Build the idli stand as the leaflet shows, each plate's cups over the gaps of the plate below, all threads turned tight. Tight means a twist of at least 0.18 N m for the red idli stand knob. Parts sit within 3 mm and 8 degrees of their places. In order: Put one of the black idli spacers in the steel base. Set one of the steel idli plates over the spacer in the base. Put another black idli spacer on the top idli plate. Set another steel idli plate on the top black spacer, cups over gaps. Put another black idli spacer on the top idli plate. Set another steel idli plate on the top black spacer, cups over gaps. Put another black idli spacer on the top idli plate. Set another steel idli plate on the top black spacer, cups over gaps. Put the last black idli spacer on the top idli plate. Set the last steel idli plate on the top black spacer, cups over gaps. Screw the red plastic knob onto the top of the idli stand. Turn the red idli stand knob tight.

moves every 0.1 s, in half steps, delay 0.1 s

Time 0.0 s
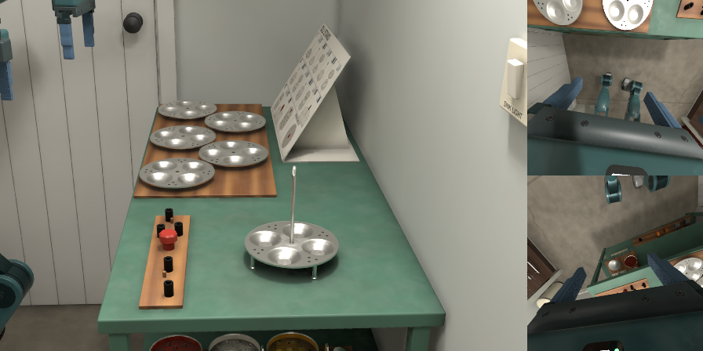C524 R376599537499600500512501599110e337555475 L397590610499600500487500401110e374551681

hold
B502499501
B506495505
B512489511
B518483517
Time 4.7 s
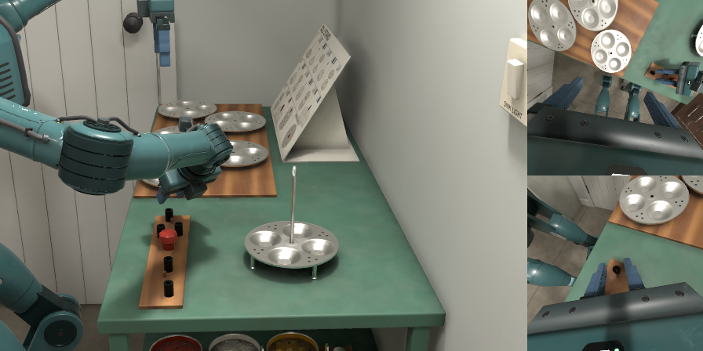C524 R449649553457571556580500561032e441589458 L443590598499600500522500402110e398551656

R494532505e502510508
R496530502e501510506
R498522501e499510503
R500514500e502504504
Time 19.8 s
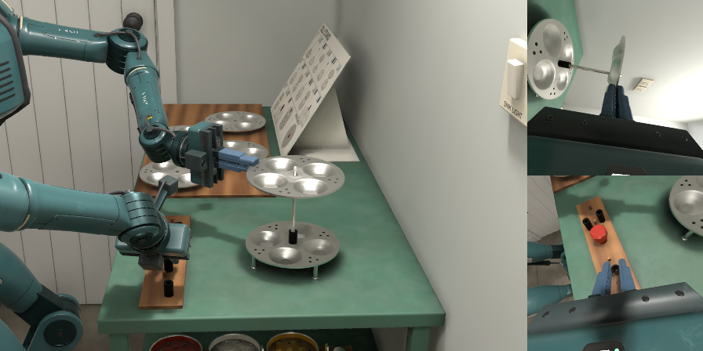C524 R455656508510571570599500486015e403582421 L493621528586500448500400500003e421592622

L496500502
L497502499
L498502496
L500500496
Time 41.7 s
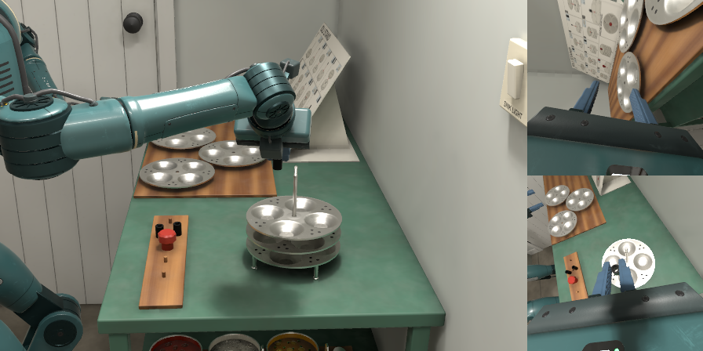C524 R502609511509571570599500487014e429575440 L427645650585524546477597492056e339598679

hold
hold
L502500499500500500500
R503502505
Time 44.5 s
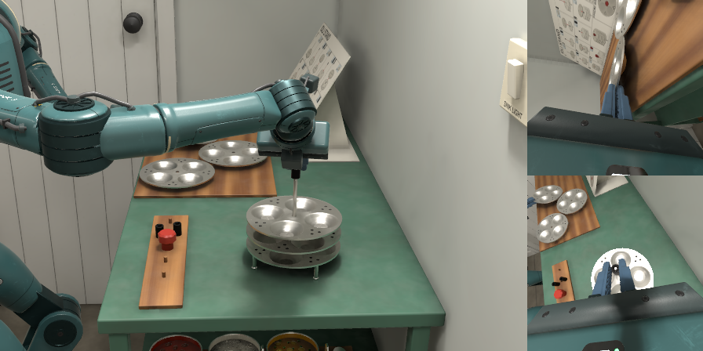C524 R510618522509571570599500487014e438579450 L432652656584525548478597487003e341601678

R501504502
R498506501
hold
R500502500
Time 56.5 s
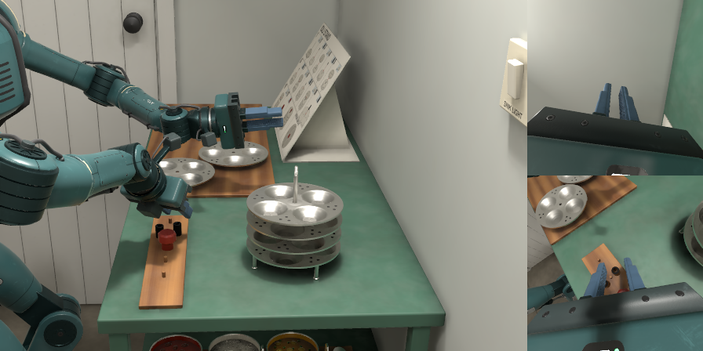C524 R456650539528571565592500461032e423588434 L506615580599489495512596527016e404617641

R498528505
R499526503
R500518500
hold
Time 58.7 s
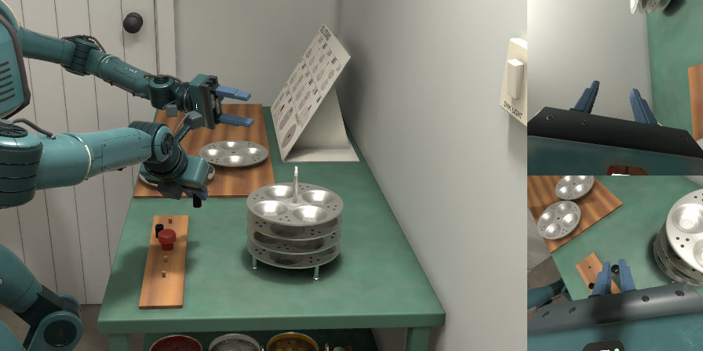C524 R473631529528571565592500461015e419578430 L484618598582508443507597524056e377604671

R581416446e500482500 L426536559502550519500
R578420450e507484506 L423544561502552519500
R571426453e511486508 L422550564502552519500
R556444464503500501500e511490508 L419560567502554519500
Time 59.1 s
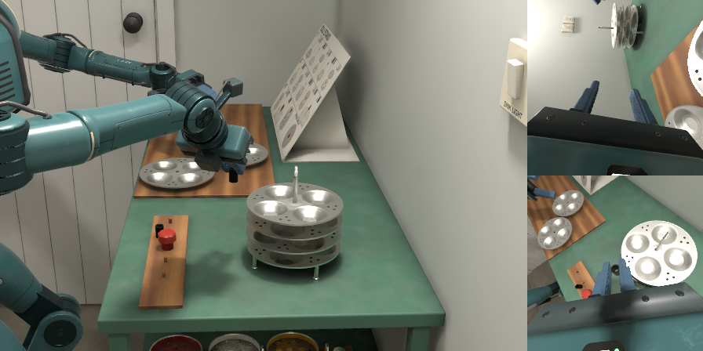C524 R488616519528571565592500461015e419575431 L470625609558517421504597524056e366605674

R537464476 L417570568502554519500
R519482489500500500500 L419578567502552519500
L425578562502548519500
L443564547502538514500
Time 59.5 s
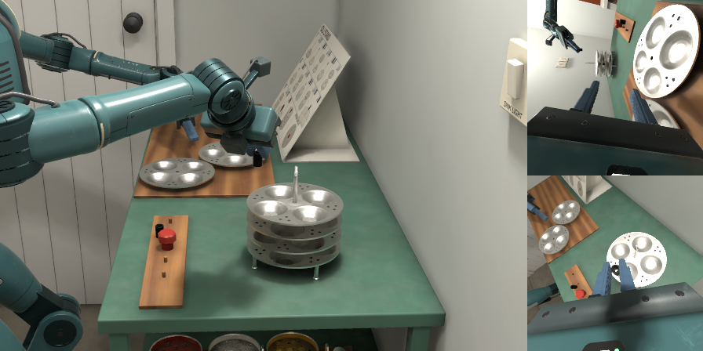C524 R494609515527571565592500461015e421574432 L453639623523524406500597525056e369607673

L461544530502526510500
L482526513
L495510504501504502500
L500502500
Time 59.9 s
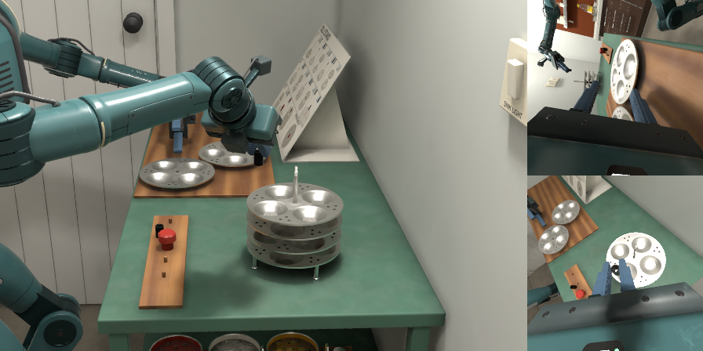C524 R494609515527571565592500461015e421574432 L446647629507526404498597526056e372608671

hold
R503502501
R522504509 L502506495
R544504519 L504512489
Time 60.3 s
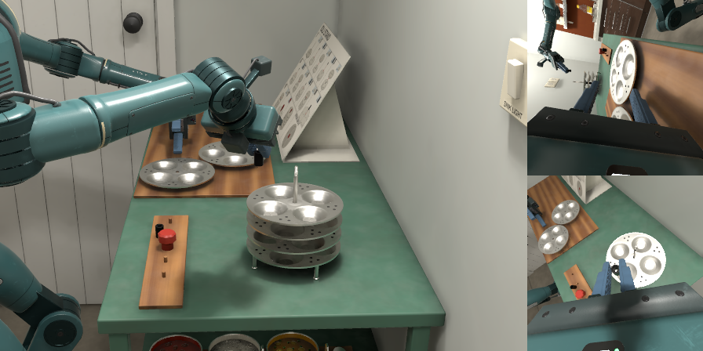C524 R496609516527570565592500461015e422574433 L446647628507526404498597526056e372608671

R560506524 L507520481
R563506525 L507520477
R554506521 L505514473
R541504516 L503508474
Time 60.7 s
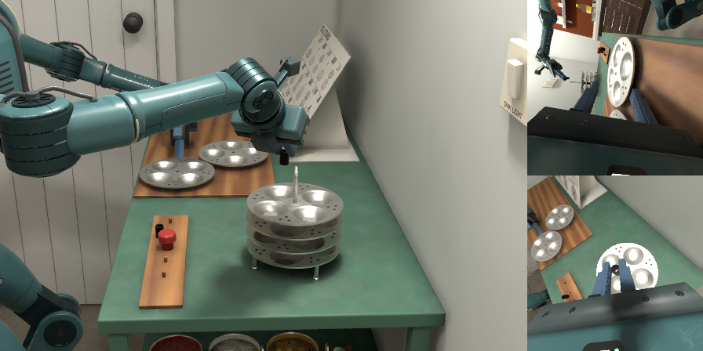C524 R508611521527571565592500462015e431575442 L448651624507526404498597526056e373611669

R521506508 L501502479
R508508503 L500502487500500500460
R500508500 L499502494500502500460
R500508500 L501500497500500500460
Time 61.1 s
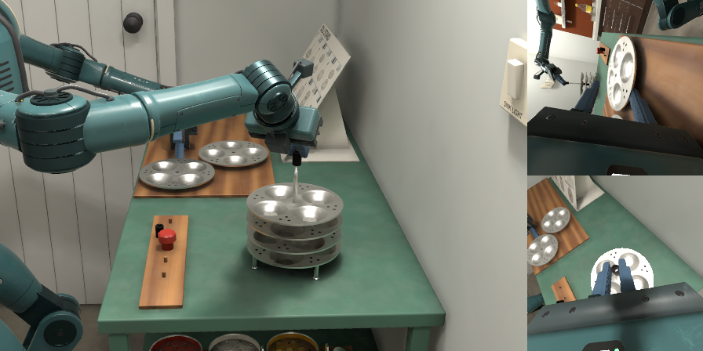C524 R511612522527571565592500461015e433575444 L448651621506526404498597526045e374611669

R499514498 L502498499500500500460
R499518498 L500498500500500500464
R500520500
R500518500
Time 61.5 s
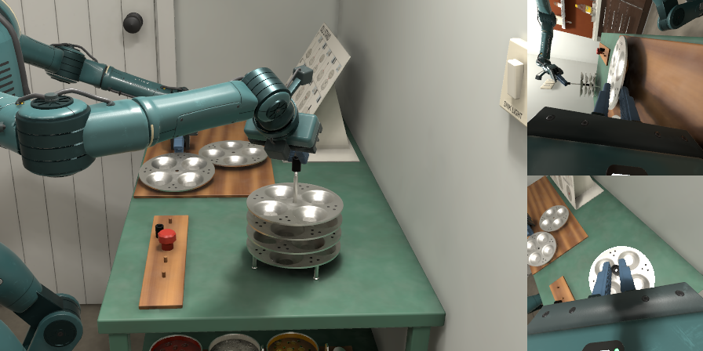C524 R511615522527571565592500461015e433577444 L448651621506526404498597526009e374611669

R502512499
R502506499
R501504502
hold
R499504503
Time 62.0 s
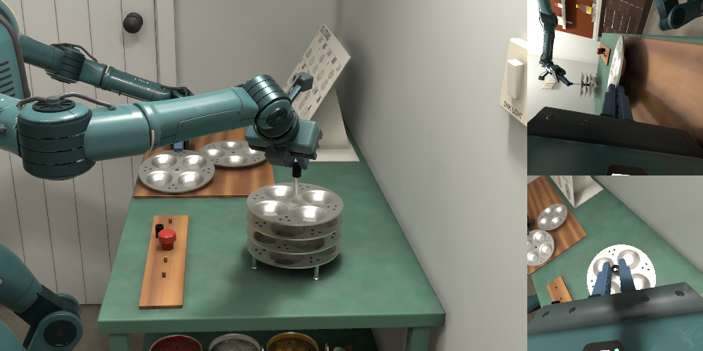C524 R511617522528570565592500461015e433577444 L448651621506525403499597525003e374611669

R496504502
R496504500
R496504497
R501502497
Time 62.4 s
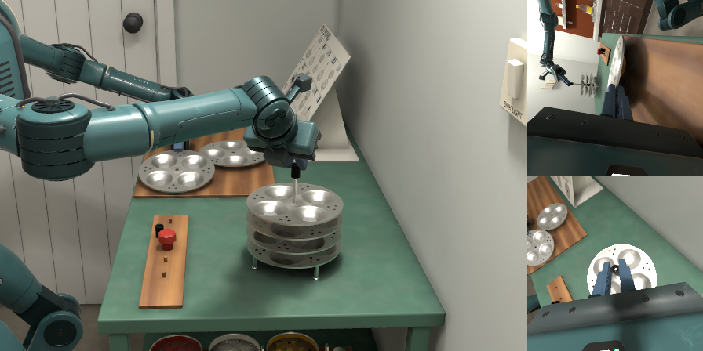C524 R511617522528570566592500461015e433577444 L448651621506525403498597525003e374611669

R503502496
R504502498
R504502500
R503504501
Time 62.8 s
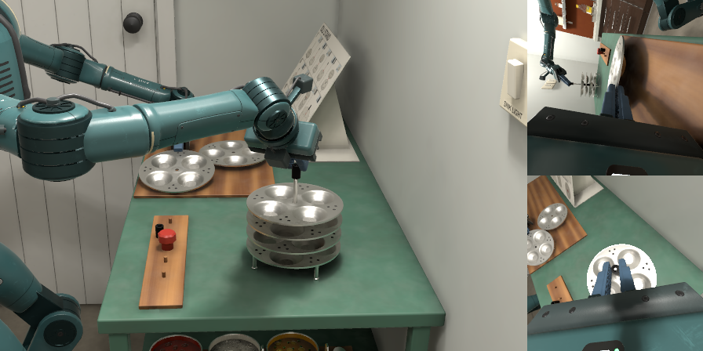C524 R511618522527570566592500461015e433578444 L448651621506525403498597525003e374611669

R500506500
hold
hold
hold
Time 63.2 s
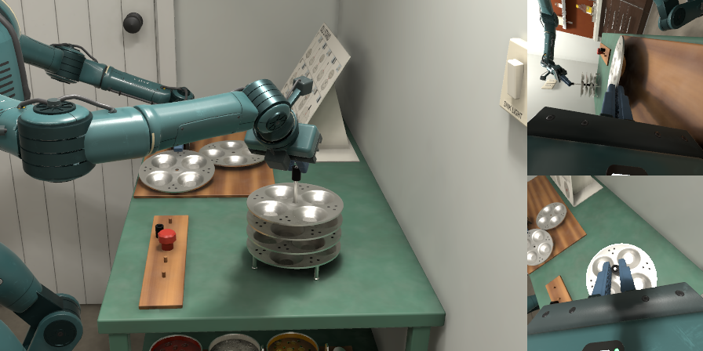C524 R511618522527571565592500461015e433578444 L448651621506525403498597525003e374611669

R500514500
R500530500e503504501
R500546500
R500550500
R500542500
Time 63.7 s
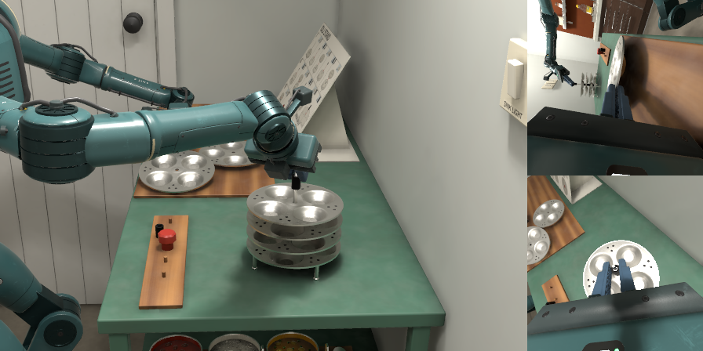C524 R511625522527571565592500461015e433580444 L448651621506525403498597525003e374611669

R500526500
R500510500
R500504500
hold
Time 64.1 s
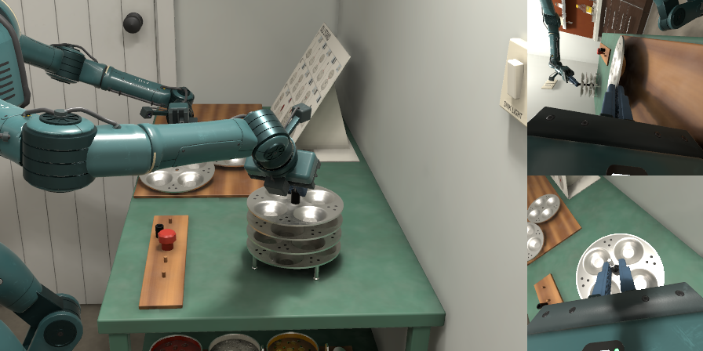C524 R511630522528570566592500461015e433582445 L448651621506525403499597525003e374611669

hold
R500504500500500500517
hold
hold
hold
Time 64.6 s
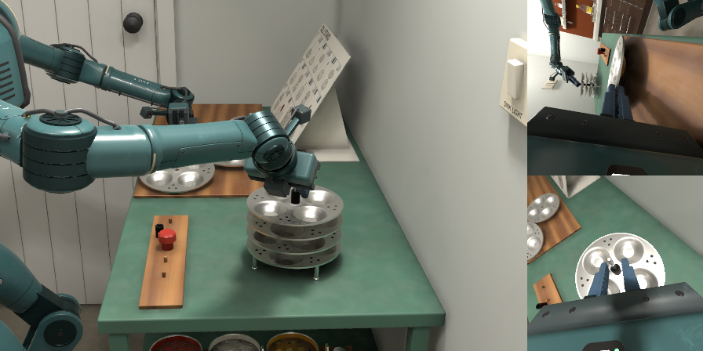C524 R511630522528570566592500461032e433582445 L448651621506525403498597525003e374611669

hold
hold
R497494495 L500496500498500501500
R494484487 L500486500493500499500
R487466477 L500470500484500499500
